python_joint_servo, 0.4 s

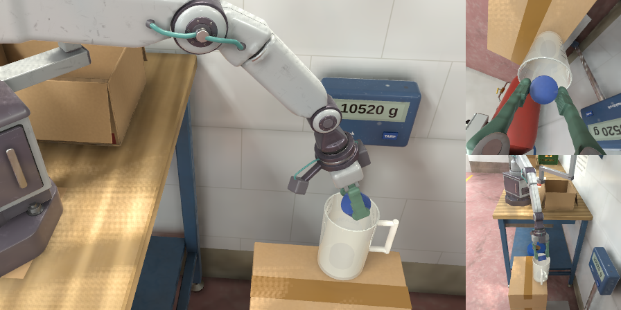R joints -61 94 45 0 19 1, 297 530 820, 19 33 -92, -87 49 0, 45. Camera 630 -30 1458, -58 48 -66, 64 77 0
arm.servo_j([-1.061, 1.639, 0.783, -0.007, 0.326, 0.011])
arm.gripper.move(0.045)

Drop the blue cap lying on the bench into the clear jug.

arm.servo_j([-1.059, 1.733, 0.656, -0.005, 0.358, 0.007])
arm.gripper.move(0.056)
